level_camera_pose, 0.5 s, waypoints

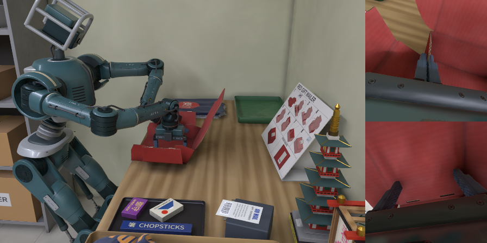R -55 602 1236, 0 100 1, 99 0 -17, 108. L 9 561 1400, 87 49 7, 3 9 -100, 2. Base. Camera 617, 0 35 94, 100 1 0
R486651559500600501599500483108 L502640600587549507503509400002 B500500500

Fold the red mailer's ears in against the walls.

R485641558500600501599500483108 L503640600587549507503509400000
